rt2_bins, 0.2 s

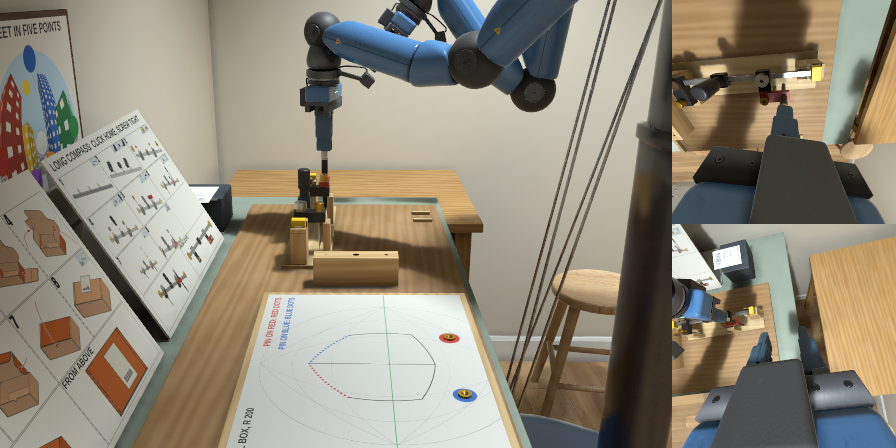R 456 -256 321, 60 0 -80, 0 -100 0, 40. L 558 -77 176, 0 0 -100, -26 -96 0, 0. Base. Camera 495 1310 475, 3 -95 -32, -100 -3 -1

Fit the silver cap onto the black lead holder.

0 124 129 129 128 127 128 147 128 128 121 128 128 128 255 128 128 128
